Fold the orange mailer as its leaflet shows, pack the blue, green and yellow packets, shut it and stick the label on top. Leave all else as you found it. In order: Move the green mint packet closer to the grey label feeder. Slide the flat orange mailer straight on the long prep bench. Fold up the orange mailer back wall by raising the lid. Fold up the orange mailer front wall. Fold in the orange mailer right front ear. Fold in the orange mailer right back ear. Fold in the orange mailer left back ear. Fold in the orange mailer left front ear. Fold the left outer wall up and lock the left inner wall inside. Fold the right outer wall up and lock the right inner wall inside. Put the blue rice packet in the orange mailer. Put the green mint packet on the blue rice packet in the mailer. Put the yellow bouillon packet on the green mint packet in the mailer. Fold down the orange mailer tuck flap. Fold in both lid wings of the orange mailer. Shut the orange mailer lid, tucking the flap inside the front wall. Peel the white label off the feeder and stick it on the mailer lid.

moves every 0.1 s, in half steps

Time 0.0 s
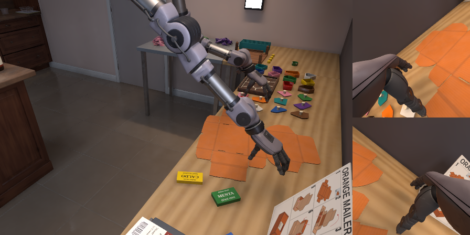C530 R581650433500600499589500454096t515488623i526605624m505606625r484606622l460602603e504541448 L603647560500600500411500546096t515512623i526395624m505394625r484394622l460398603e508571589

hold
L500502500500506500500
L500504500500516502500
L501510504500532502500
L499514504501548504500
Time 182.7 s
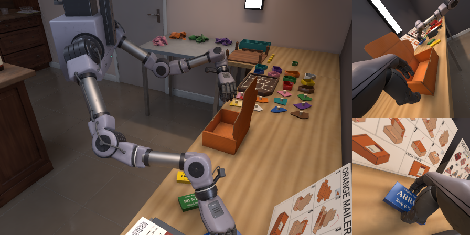C530 R533667372502600497553496415053t515510624i523578625m505578625r486578622l463588609e444626426 L559648555505594466488534593047t515484624i523422625m505422625r486422622l465422609e478618589

R495468607500462500500
R494476625502456501500
R492478631502454501500
R493476633502452501500
R493478633502452501500
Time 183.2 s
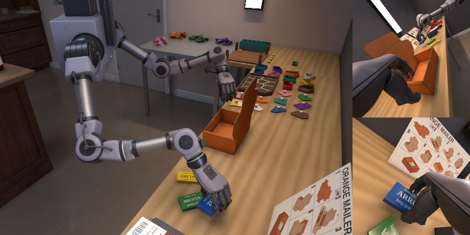C530 R531660403503600497581496442053t515510624i523578625m505578625r486578622l463588609e430629424 L559648555504594466488534593047t515484624i523422625m505422625r486422622l465422609e478618589

R493478635502450501500
R493478635504450501500
R494478631502452501500
R495476634502452501500
R495476636502452501500
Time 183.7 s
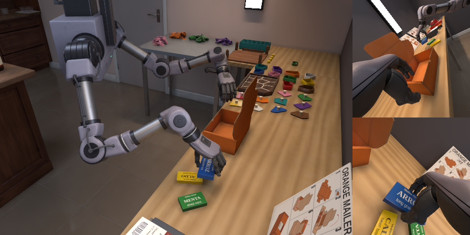C530 R529655437503600498598496481053t515510624i523578625m505578625r486578622l463588609e428638434 L559648555504594466488534593047t515484624i523422625m505422625r486422622l465422609e478618589

R495478634502452501500
R495478634502450501500
R500478633502450501500
R516480627502448501500
R535484624502444501500
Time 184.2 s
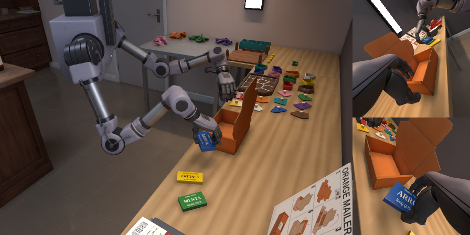C530 R530650470503600500597497525053t515510624i523578625m505578625r486578622l463588609e438648462 L559648555504594466488534593047t515484624i523422625m505422625r486422622l465422609e478619589

R556492616502440501500
R573496610500438500500
R580496606500436500500
R581496608500436500500
R580496606500438500500
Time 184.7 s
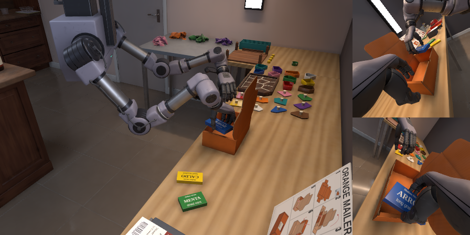C530 R548649498502600502570497572053t515510624i523578625m505578625r486578622l463588609e460640485 L559648555505594466488534593047t515484624i523422625m505422625r486422622l465422609e478619589

R573498596502442499500
R554498572502456499500
R534498543501472498500
R515500521
hold
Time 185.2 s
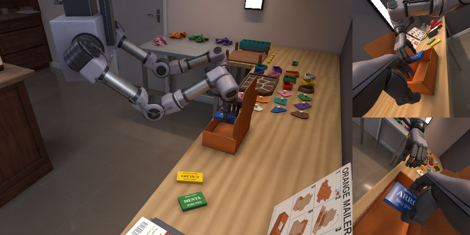C530 R559648512502600503546497589053t515510624i523578625m505578625r486578622l463588609e474628494 L559648555505594466488534593047t515484624i523422625m505422625r486422622l465422609e478619589

R500500500500500500500
R501500498
hold
R501502498
R498512499
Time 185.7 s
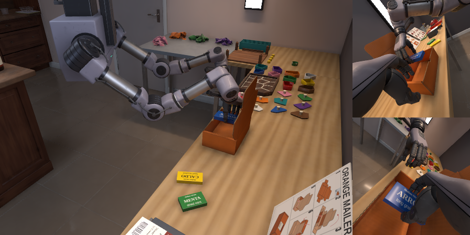C530 R559649512502600503546497589053t515510624i523578625m505578625r486578622l463588609e474628493 L559648555505594466488534593047t515484624i523422625m505422625r486422622l465422609e478619589

R498526499
R498550501
R498570501
R498580501
R498574499
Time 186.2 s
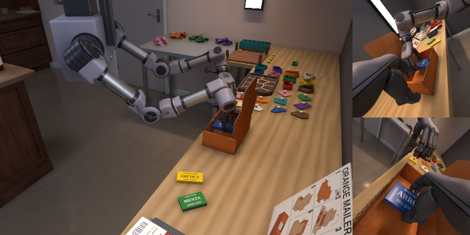C530 R558664512501600503546497589053t515510624i523578625m505578625r486578622l463588609e471631493 L559648555505594466488534593047t515484624i523422625m505422625r486422622l465422609e478619589

R498560499
R498546499
R500526500
R500516500
hold
